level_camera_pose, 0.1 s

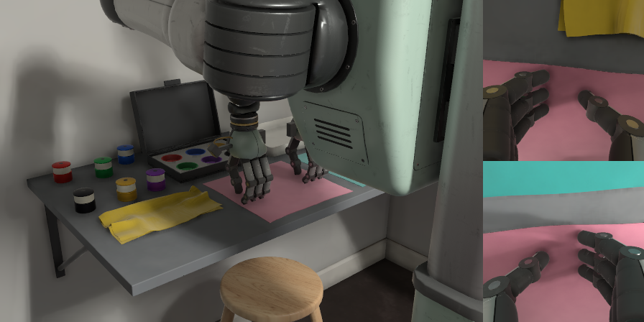R 150 461 1140, 1 100 -1, 60 -1 -80, 33, tips 0 -26 145, 23 25 147, 0 25 147, -23 24 146. L 4 460 1030, 1 100 -1, -60 1 80, 34, tips 0 26 145, 23 -25 147, 0 -25 146, -23 -25 147. Base. Camera 479, 0 35 94, 100 1 0
R537615535501600499560499420033t500500500i500500500m500500500r500500500 L501615508501600499440501580034t500500500i500500500m500500500r500500500 B500500500

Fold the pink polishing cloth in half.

R537615535501600499560499420025t500504500i500495500m500495500r500496500 L501616507502600499440502580025t500495500i500505500m500504500r500504500
